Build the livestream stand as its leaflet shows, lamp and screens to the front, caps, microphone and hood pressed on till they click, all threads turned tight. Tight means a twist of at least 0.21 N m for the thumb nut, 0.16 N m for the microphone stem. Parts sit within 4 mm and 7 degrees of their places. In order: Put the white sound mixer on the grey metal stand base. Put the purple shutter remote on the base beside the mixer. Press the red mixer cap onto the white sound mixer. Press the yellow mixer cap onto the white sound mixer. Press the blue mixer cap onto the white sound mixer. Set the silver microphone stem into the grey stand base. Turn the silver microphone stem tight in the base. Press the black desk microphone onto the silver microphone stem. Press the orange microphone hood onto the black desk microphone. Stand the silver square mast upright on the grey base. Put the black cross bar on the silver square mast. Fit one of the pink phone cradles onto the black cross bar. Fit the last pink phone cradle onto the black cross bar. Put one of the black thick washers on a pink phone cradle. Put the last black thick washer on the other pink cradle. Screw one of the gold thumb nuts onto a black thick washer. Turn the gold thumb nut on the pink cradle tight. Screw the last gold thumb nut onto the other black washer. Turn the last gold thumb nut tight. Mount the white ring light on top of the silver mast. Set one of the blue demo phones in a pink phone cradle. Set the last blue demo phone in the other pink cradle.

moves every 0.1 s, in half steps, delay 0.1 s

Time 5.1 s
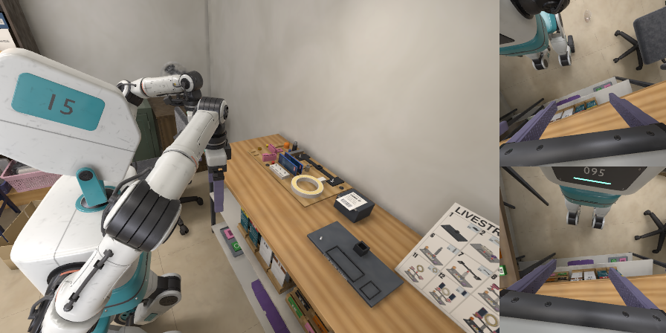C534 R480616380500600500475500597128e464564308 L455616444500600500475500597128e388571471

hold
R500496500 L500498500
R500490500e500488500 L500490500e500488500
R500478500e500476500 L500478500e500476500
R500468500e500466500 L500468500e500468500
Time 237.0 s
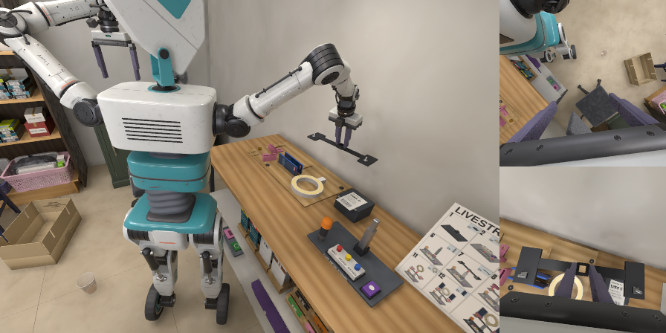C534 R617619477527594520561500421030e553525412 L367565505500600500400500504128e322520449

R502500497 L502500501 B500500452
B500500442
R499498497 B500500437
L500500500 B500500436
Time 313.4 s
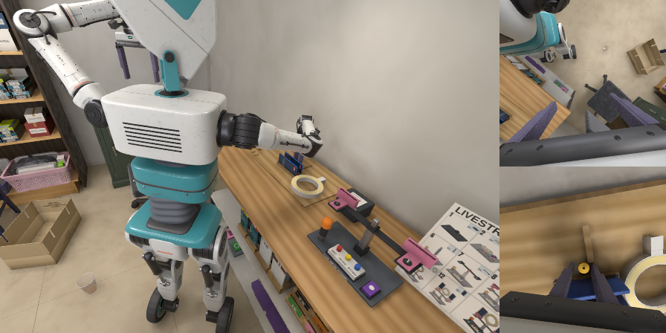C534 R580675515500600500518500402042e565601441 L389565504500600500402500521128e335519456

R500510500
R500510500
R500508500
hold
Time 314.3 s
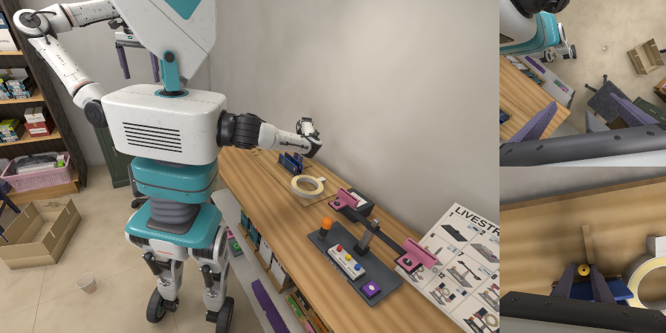C534 R580677515500600500518500402027e565603442 L389565504500600500402500521128e335519456

hold
hold
R500478500
R500454500
R502428496
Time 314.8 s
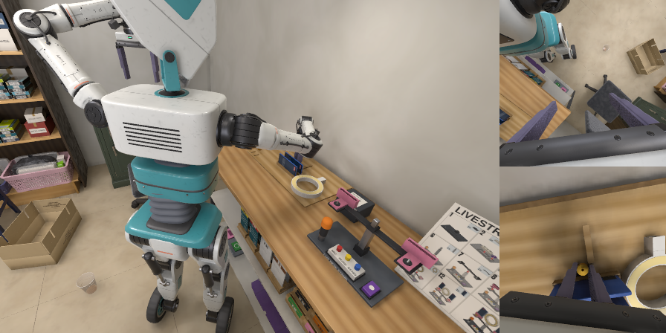C534 R580674515500600500518500402026e565602441 L389565504500600500402500521128e335519456

R503410488
R506402476499498502500
R509402465499494502500
R512410446499492502500
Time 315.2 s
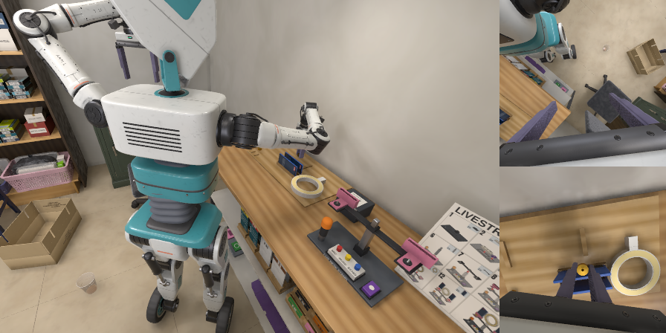C534 R581654511500600501519501402026e569595438 L389565504500600500402500521128e335519456

R516422433499492502500
R519438419499490502500
R523452410497488501500
R524466402497488501500
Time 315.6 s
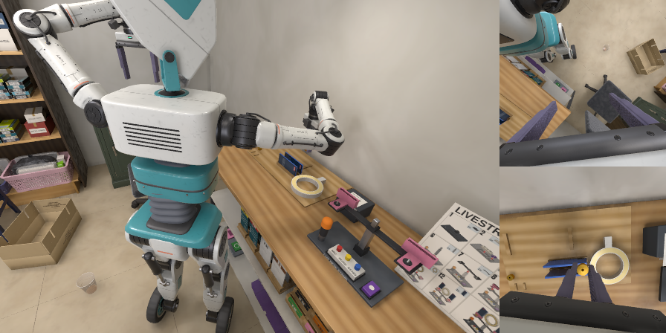C534 R585638495500600501527501404026e576588424 L389565504500600500402500521128e335519456

R523476399499486502500
R524486397499486502500
R527492396499488502500
R527494396500486500500
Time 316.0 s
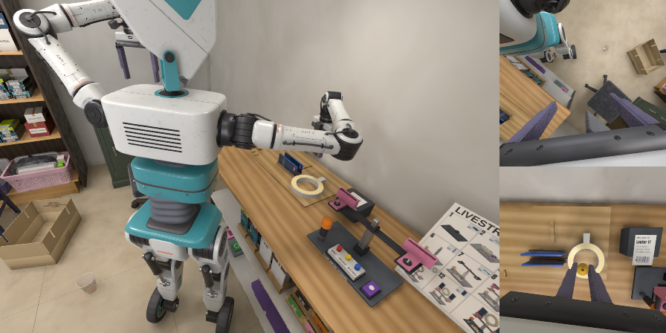C534 R591633473499600501536501407026e579579402 L389565504500600500402500521128e335519456

R524492397500486500500
R525492395497488501500e469436415
R527494396497488501500e463444423
R527494396500486500500e458452426
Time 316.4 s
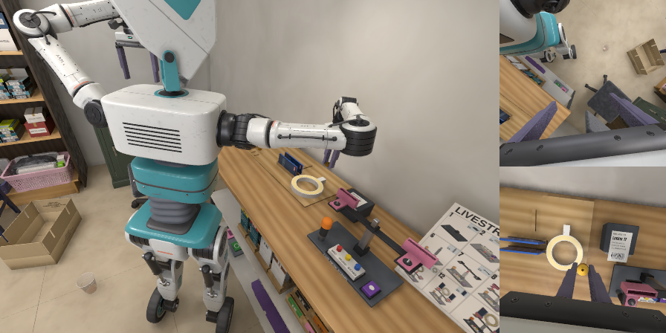C534 R596632449499600500546500411026e574563380 L389565504500600500402500521128e335519456

R525492395500486500500
R525492395500486500500
R527494396498486499500
R526494398498486499500
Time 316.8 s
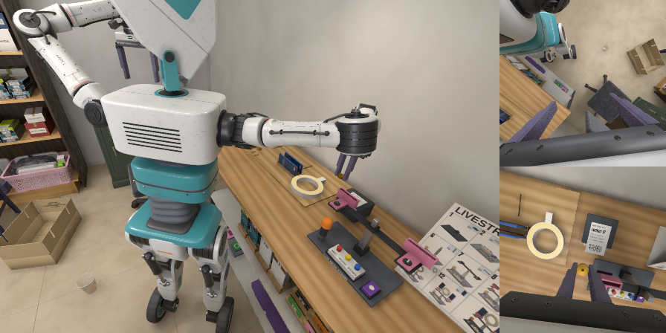C534 R602630426500600501555501417026e564553364 L389565504500600500402500521128e335519456

R526492398497486501500e459494454
R527492396498488499500e460500457
R527494396500488500500e464500463
R527494396500486500500e468500469
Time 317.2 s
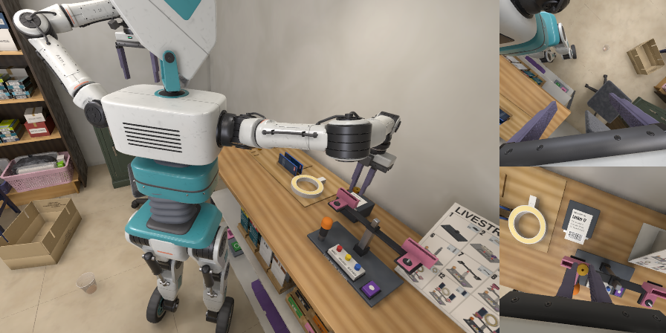C534 R608629403500600501563501423026e554551354 L389565504500600500402500521128e335520456

R525494395498486499500e473502476
R524492397498486499500e476506479
R526492398498486499500e482510481
R527492396498486499500e487510486
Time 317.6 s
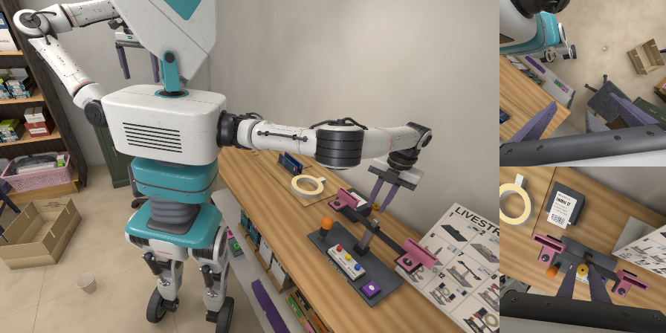C534 R614627380499600501571501430026e547552347 L389565504500600500402500521128e335520456

R527494396498486499500e493510491
R525494395498486499500e498512495
R526496398498486499500e504514500
R524506408498488499500
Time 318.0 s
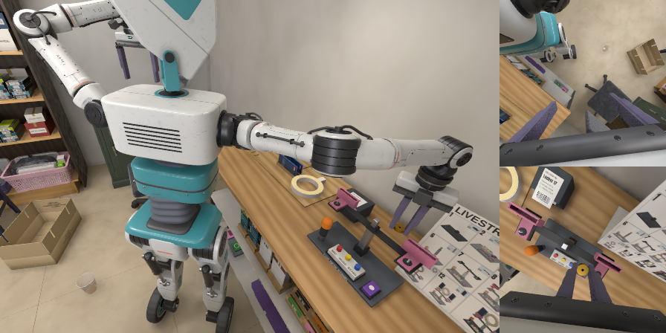C534 R620626356499600501578501438026e545555345 L389565504500600500402500521128e335519456

R520518422498490499500
R513528453498492499500
R504532484
R501522498
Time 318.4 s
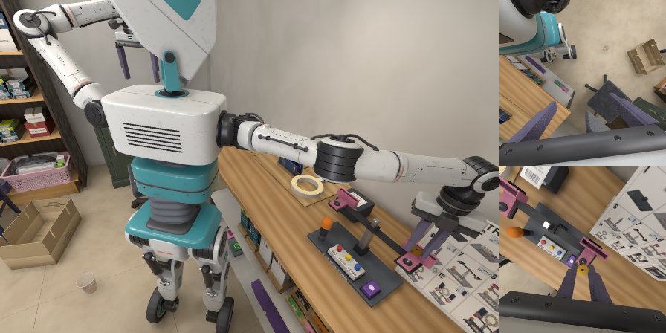C534 R623631342499600500582501443026e548559346 L389565504500600500402500521128e335520456

hold
hold
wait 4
R502502501
R501506503
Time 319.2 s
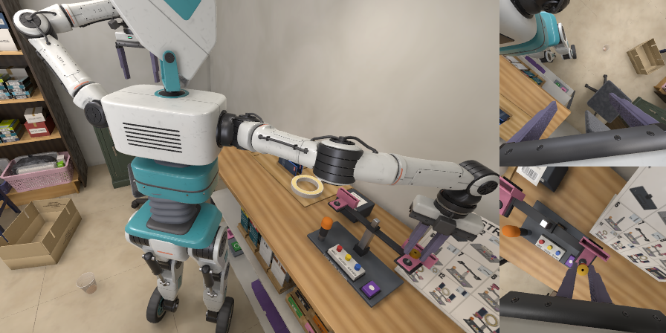C534 R623632342500600500582500443026e548560345 L389565504500600500402500521128e335520456

R503510503
R502512501
R500512500
R500510500
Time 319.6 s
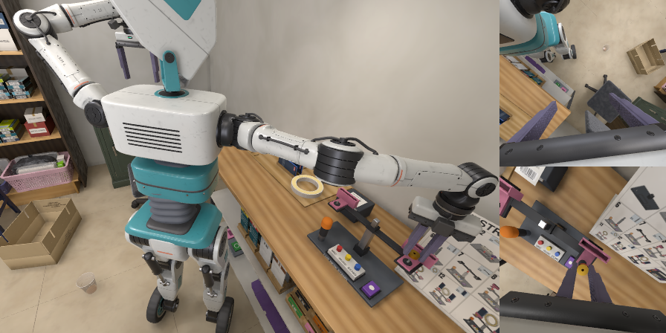C534 R623634343500600500582500443026e549561346 L389565504500600500402500521128e335520456

R500510500
R500510500502500501500
R500510500
R501510498504500502500
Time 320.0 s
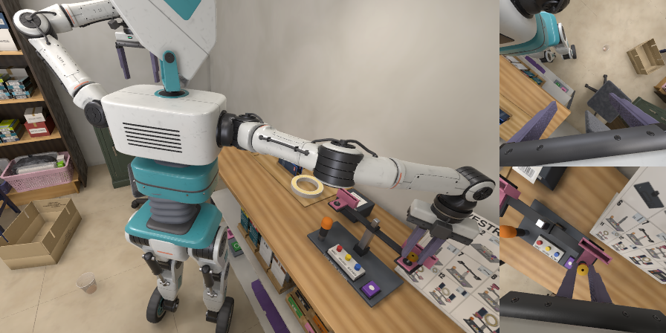C534 R623637343499600500582501443026e549562346 L389565504500600500402500521128e335520456

R501508498506500502500
R501508498506500502500
R501508498
R501508498
